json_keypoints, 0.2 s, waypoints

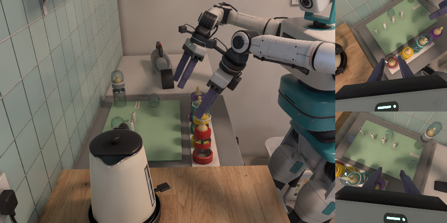R 524 -176 163, 47 4 -88, 9 -100 0, 67. L 505 137 194, 37 -28 -88, -60 -80 0, 48. Base. Camera 738 1024 679, -12 -87 -47, -99 16 -4
{"right": {"points": [468.6, -181.7, 269.0, 520.7, -133.0, 163.2, 528.2, -219.7, 162.7]}, "left": {"points": [460.5, 170.2, 299.7, 484.9, 109.4, 193.5, 525.7, 163.8, 193.5]}, "base": [0.0, 0.0, 0.000]}

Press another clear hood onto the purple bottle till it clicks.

{"right": {"points": [484.4, -219.8, 246.1, 539.8, -175.4, 140.1, 541.1, -262.4, 140.0]}, "left": {"points": [460.5, 170.1, 299.7, 487.3, 112.7, 193.5, 523.1, 160.5, 193.6]}}
